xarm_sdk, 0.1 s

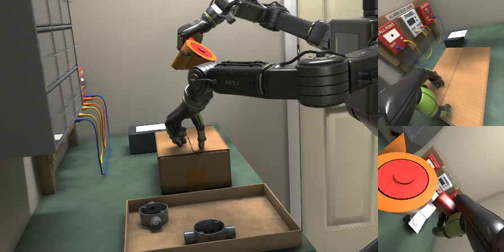R 537 -268 313, 29 -20 -94, 93 28 23, 0, tips 14 23 127, 20 30 101, 6 32 77, -8 26 74, -18 27 77. L 546 76 121, -14 -19 -97, -77 64 -1, 48, tips 15 -15 124, 23 -78 125, 6 -79 125, -10 -40 66, -22 -39 60. Base. Camera 559 1201 450, -1 -97 -24, -100 3 -8
right.set_servo_cartesian([536.8, -267.7, 312.8, 166.3, 15.4, 103.0])
right.set_gripper_position(0)
right.move_thumb(13.9, 22.5, 127.1)
right.move_index(20.4, 29.9, 100.6)
right.move_middle(5.5, 31.7, 76.6)
right.move_ring(-8.2, 26.4, 73.6)
right.move_little(-17.9, 26.7, 77.1)
left.set_servo_cartesian([545.6, 76.4, 121.0, -179.2, -13.5, -129.7])
left.set_gripper_position(428)
left.move_thumb(15.0, -15.2, 124.3)
left.move_index(23.2, -78.2, 125.0)
left.move_middle(6.3, -78.8, 125.1)
left.move_ring(-9.7, -40.3, 65.7)
left.move_little(-21.5, -38.8, 59.6)
base.move(0.0, 0.0, 0.0)

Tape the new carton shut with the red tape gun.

right.set_servo_cartesian([552.0, -248.8, 324.8, 165.5, 27.8, 114.3])
right.move_thumb(15.5, 35.4, 125.4)
right.move_index(20.6, 22.2, 93.0)
right.move_middle(6.0, 32.5, 70.1)
right.move_ring(-8.4, 27.8, 69.3)
right.move_little(-14.0, 24.7, 69.3)
left.set_servo_cartesian([543.1, 76.5, 114.6, -179.9, -13.8, -129.6])
left.set_gripper_position(454)
left.move_thumb(14.0, -14.9, 125.1)
left.move_index(23.2, -78.4, 125.0)
left.move_middle(6.3, -84.2, 126.5)
left.move_ring(-9.7, -40.3, 65.8)
left.move_little(-21.3, -38.9, 59.6)
base.move(0.0, 0.2, 0.0)
